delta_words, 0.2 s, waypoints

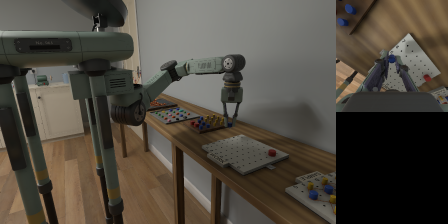R 255 293 819, -1 100 0, 95 1 -31, 16. Base. Camera 383, -1 28 96, 100 4 0

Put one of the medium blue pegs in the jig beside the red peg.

R right 21 down 1 near 45 tipaway 0 close 16 B500500500
